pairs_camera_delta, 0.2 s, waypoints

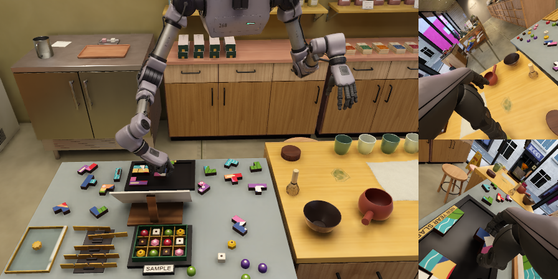R -203 138 1392, 1 82 57, 100 -2 1, 45, tips 15 15 124, 23 76 125, 5 75 126, -12 43 56, -28 40 51. L 506 -160 1344, 2 82 57, -20 -56 80, 96, tips 15 12 123, 26 -105 124, 5 -106 125, -16 -106 122, -40 -102 103. Base. Camera 953, -1 -82 -57

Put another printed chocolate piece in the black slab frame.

R: grip=-15 thumb thumb_x=+2 thumb_y=+10 thumb_z=-1 index index_x=+0 index_y=-5 index_z=-1 middle middle_x=+0 middle_y=-6 middle_z=-2 ring ring_x=+0 ring_y=+0 ring_z=+0 little little_x=+0 little_y=+0 little_z=+0 | L: position x=+0 y=+0 z=+0 | base forward=+0 left=+0 turn_left=+0.0
